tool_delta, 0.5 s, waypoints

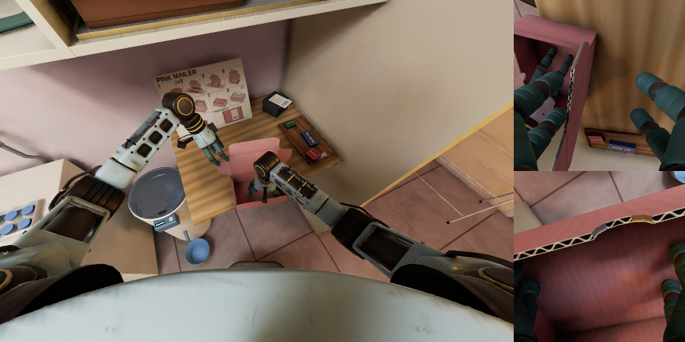R 34 682 312, 0 100 0, -100 0 6, 112, tips 18 -66 130, 19 66 130, -19 67 130, -19 -65 131. L -141 515 396, 34 94 -5, -36 18 92, 60, tips 19 38 131, 19 -38 131, -19 -39 131, -19 38 131. Base. Head 0 58. Camera 1556, 0 85 53, 100 0 0

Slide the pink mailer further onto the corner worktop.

R501497504500501501490t501501501i500497502m500496502r500498499 L500499501500500500501t500500500i500500500m500501500r500500500 B505499504
